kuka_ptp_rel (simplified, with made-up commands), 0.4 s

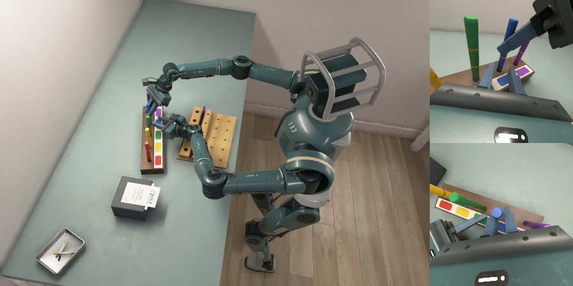R joints 91 8 -87 38 -79 60 -22, 709 -31 119, 38 43 -82, 75 -66 0, 15. L joints 85 19 -104 85 5 -44 -85, 665 -14 89, 89 -34 -30, -35 -94 0, 30. Torso joints 442. Base. Camera 291 889 1219, 7 -60 -80, -97 -22 7

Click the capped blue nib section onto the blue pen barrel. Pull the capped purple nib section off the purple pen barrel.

R: PTP_REL {A1 0.22, A2 -0.13, A3 0.11, A4 -0.32, A5 0.10, A6 0.29, A7 -0.15}
R: GRIP(0.0)
L: PTP_REL {A1 -0.05, A2 -0.03, A3 -0.01, A4 -0.09, A5 -0.04, A6 0.05, A7 0.02}
